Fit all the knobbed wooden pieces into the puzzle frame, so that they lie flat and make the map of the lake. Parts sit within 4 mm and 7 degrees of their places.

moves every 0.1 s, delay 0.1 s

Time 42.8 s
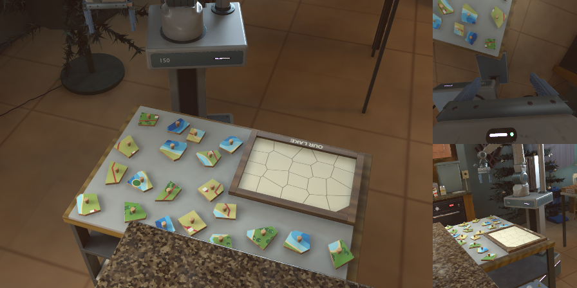C545 R423692548500600501400500493110e462596618

hold
B499500503
B496500511
B491500524
B486500537
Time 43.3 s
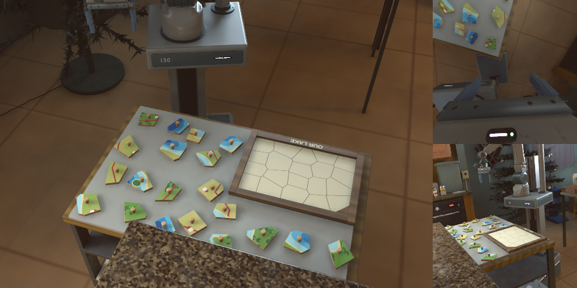C545 R426692549500600501401500488110e462596619

B482499548
R501500500 B479499557
B476499565
B474498571
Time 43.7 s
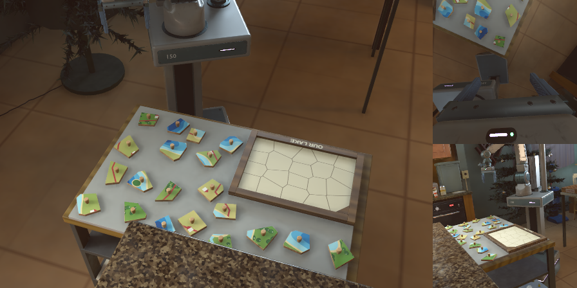C545 R439692552500600501404500472110e462596627

B472498577
B470498580
B469498581
B470497582
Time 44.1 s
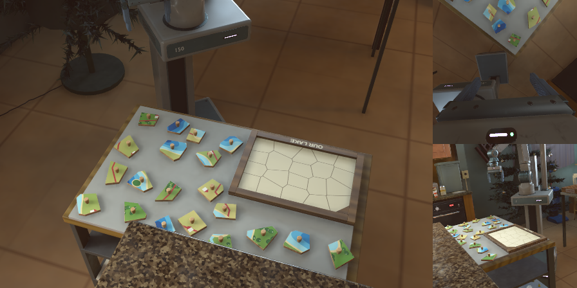C545 R452692559500600501412500453110e460596638

B471497580
B472498574
B474498567
B477498561
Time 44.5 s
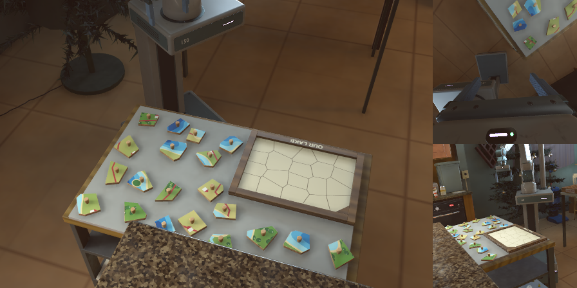C545 R465692569500600501424500435110e455596648

B480498554
B483499542
B487499531
B492499520
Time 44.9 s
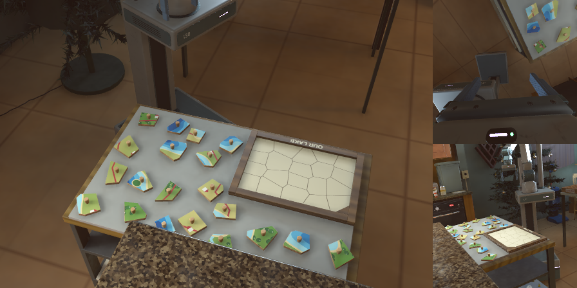C545 R472692577499600500434500425110e451596653

R500500499 B497499510
B502499508
B507499515
R500500500 B513500529
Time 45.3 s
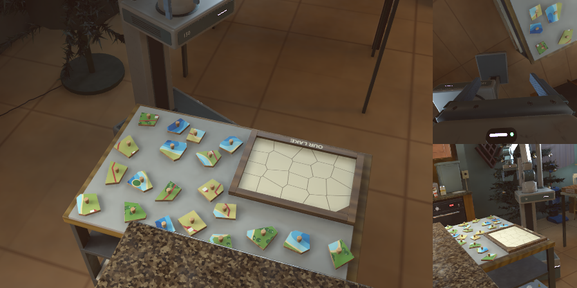C545 R474692577500600500436500423110e452596653

B518500542
B523500553
R501500500 B527501562
B530502572
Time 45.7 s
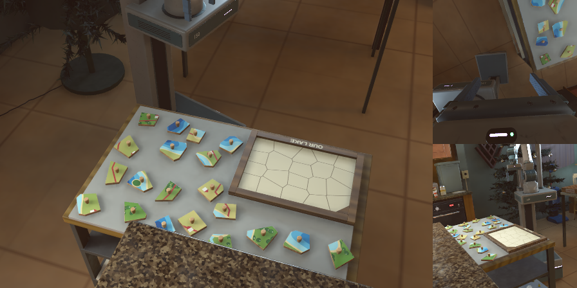C545 R492692575500600500446500416110e460596648

B533502579
R501500500 B536503582
B537503585
B538503588
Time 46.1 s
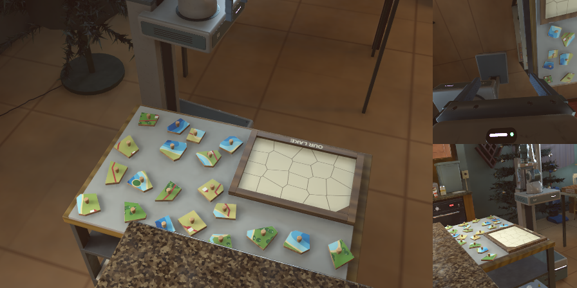C545 R523692579499600500466500406110e475596643

B537503585
B537503583
B535503579
B532503573
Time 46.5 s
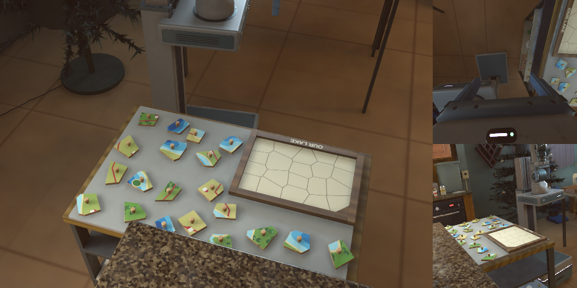C545 R556692591499600500492500400110e492596640

B528503564
B525502554
R499500500 B520502542
B515502531
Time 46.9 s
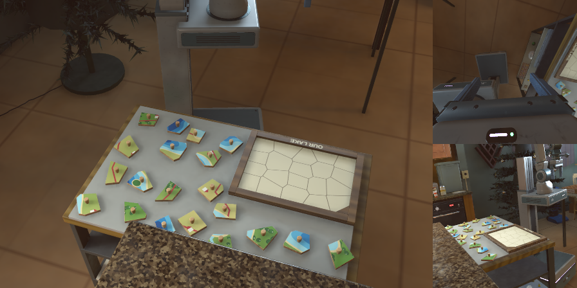C545 R574692602499600500507500400110e503596641

B510502520
hold
R499500499 B501501498
B501501491
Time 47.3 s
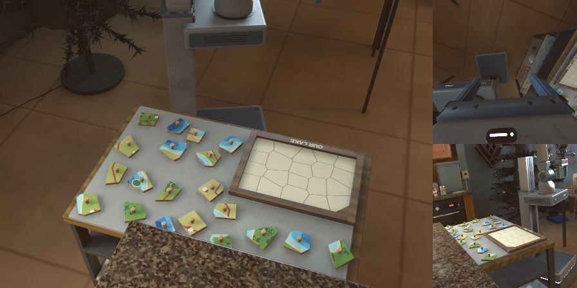C545 R576692604499600500509500400110e506596642

B503501486
B505501480
B507501474
R500500499 B508501468
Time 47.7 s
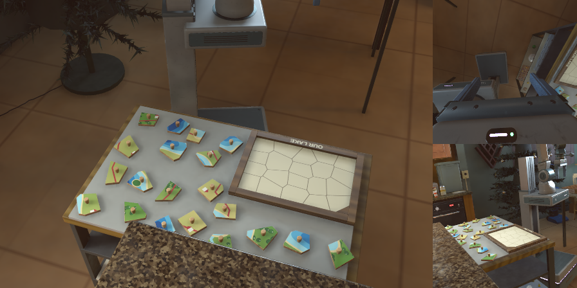C545 R576692600499600500504500400110e507596641

B509501462
B510501456
B512501451
B513501445
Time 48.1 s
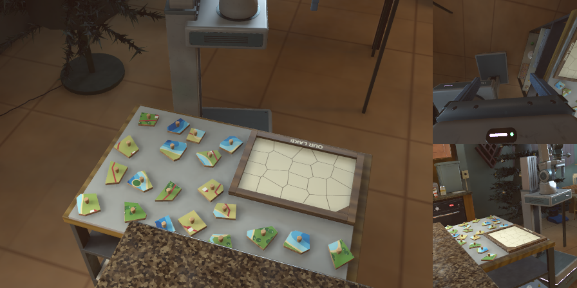C545 R574692592499600500493500400110e511596641

B514500439
B515500433
B516500429
B518500426
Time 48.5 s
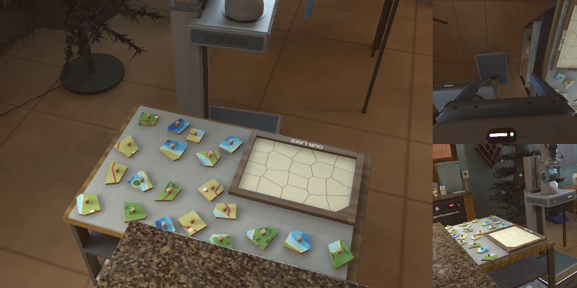C545 R569692578499600500474500403110e516596638

B519500421
B519499416
R499500499 B520499411
B521499409
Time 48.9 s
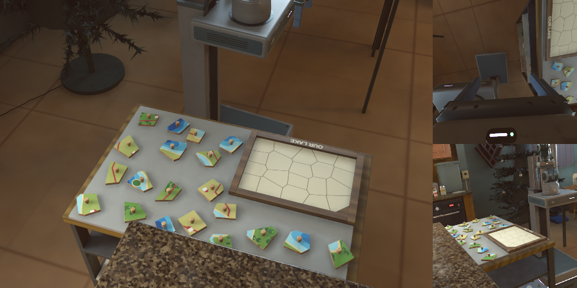C545 R560692564499600500453500412110e522596635

B522499407
B522498404
B522498402
B522498402
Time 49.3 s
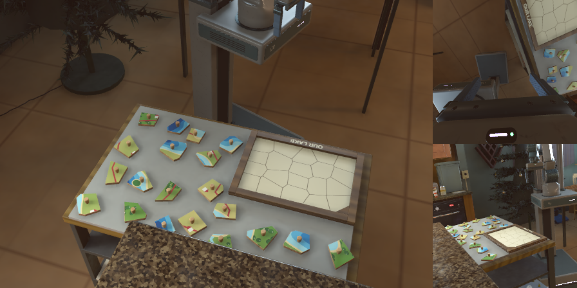C545 R548692552499600501435500424110e527596629

B523498402
B523498402
B523497402
B523497403
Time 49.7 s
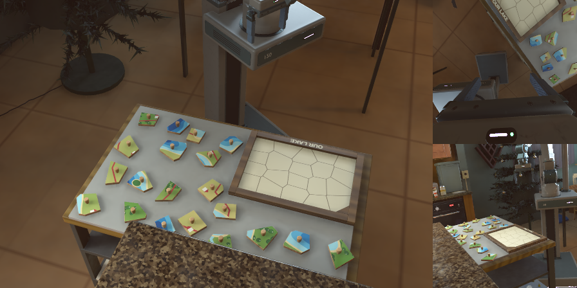C545 R531692542500600501417500444110e531596622

B523497405
B522497408
B522497410
B521497413
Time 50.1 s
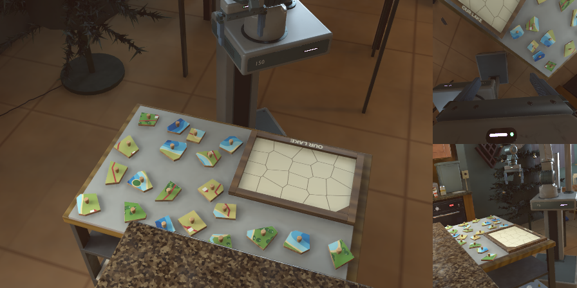C545 R512692537500600501406500467110e532596614

B521497416
B520498420
B519498425
B518498428
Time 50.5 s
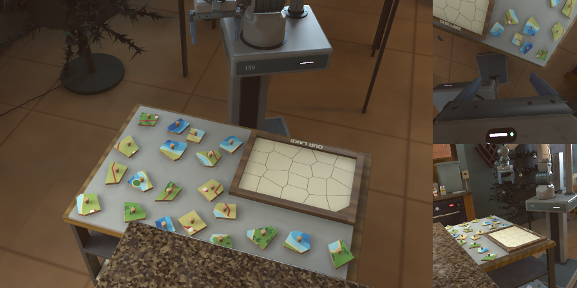C545 R492692537500600501400500492110e532596607

B517498431
B516498436
R501500500 B515498442
B514498447
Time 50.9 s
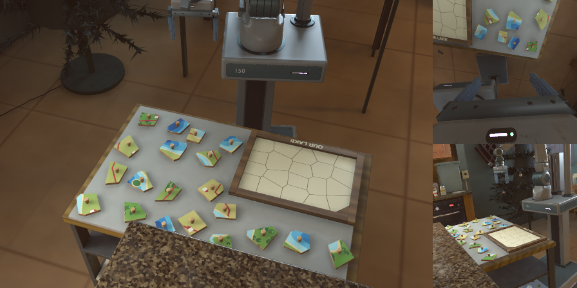C545 R480692539500600501400500509110e531596601

B512498452
B511498456
B510498461
B508499467
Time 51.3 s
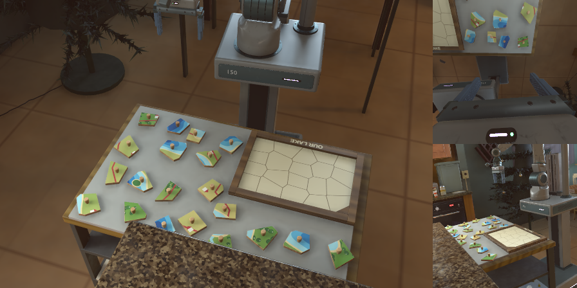C545 R471692543500600501403500523110e529596597

B507499473
R500499500 B506499478
B504499482
R500500499 B502499488
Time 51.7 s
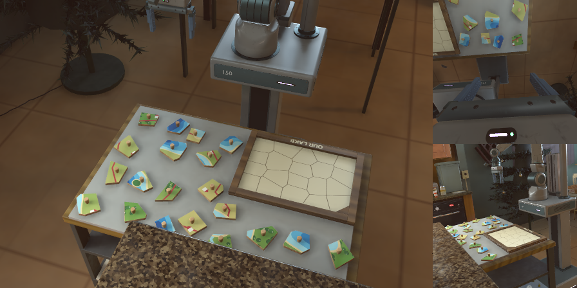C545 R466692544500600501404500529110e528596595

hold
hold
hold
B500500500
R498499499
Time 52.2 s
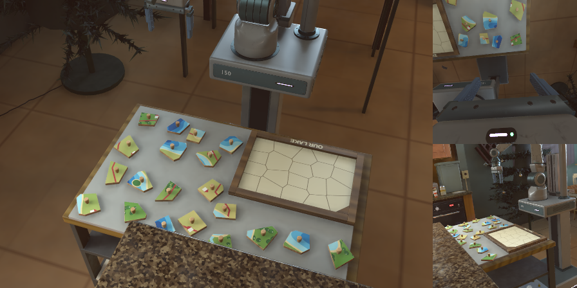C545 R466692545500600501405500530110e528596595

R495498495501499501500
R492497490501497502500
R488496485502495503500
R484495481503494503500
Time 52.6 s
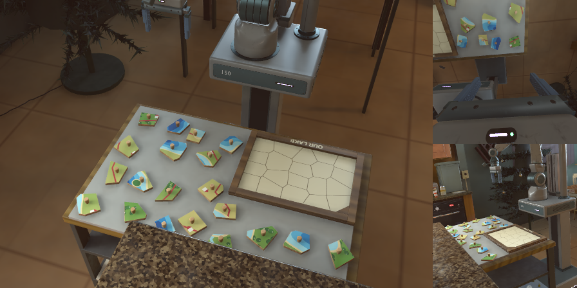C545 R463691541498600502404497526110e526596591

R481495475503493504500
R479495469503491504500
R477497464504490504500
R476499459504489504500
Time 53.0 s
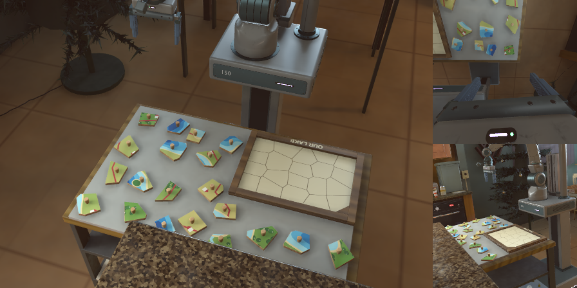C545 R454689529492599507401491514110e522597576

R476503454504487504500e482509458
R477506450504486504500e479512458
R478511446503485503500
R481516441503484502500
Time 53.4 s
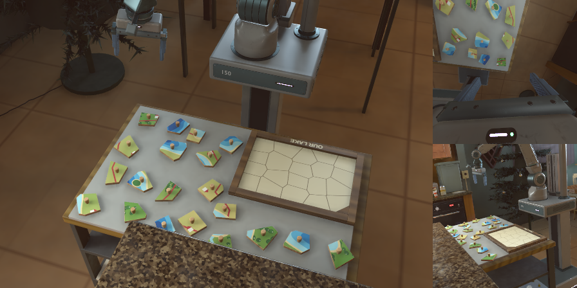C545 R445691508486598510401486493110e514602557

R483522440503484501500
R486528440502483500500
R489533440502483498500
R492536442501484498500e473535461
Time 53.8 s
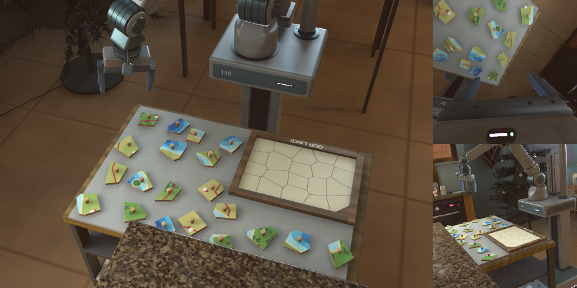C545 R440702482484598511406488469110e505614537

R495540445500484497500
R497541449499485496500
R500542452499486496500
R502543457498487495500
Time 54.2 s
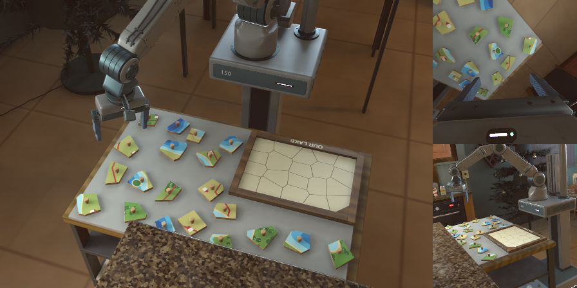C545 R439720460487599508414493449110e495630522

R503542463498488495500
R503539468497490495500
R504536472497491495500
R504532477497493496500
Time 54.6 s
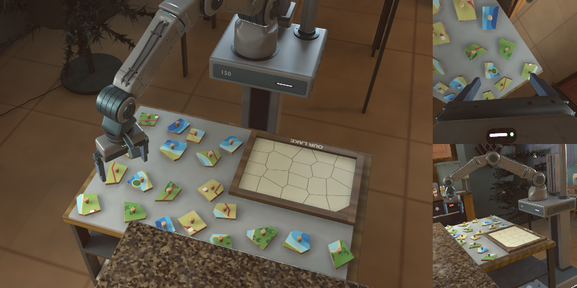C545 R441737446494600504423498437110e488646513

R503527482498494497500
R503522486498495497500
R503518489498497497500
R501512493498498498500
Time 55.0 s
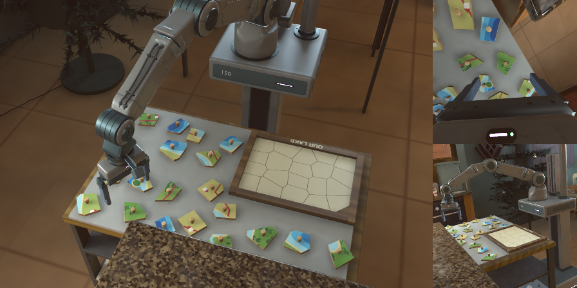C545 R442747440499600501427500431110e485656510

R501507496
hold
hold
hold
R500501500500500500460
